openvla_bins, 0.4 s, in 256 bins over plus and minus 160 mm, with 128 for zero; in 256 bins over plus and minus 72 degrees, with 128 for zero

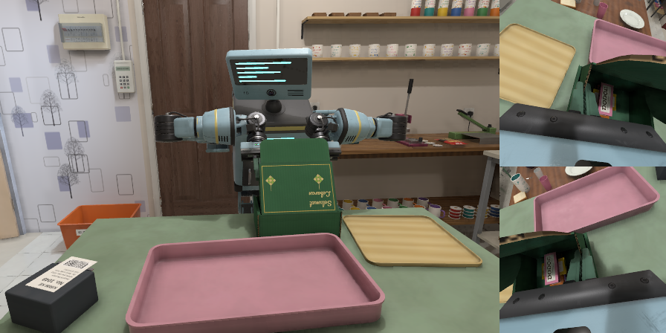R 30 30 996, 4 84 -54, -100 5 0, 2. L 250 28 1011, 7 83 -55, -99 0 -11, 2. Base. Camera 472, -1 -96 -27

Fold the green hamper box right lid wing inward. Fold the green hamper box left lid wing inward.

126 148 150 99 124 128 0 129 148 150 100 133 125 1 128 128 128
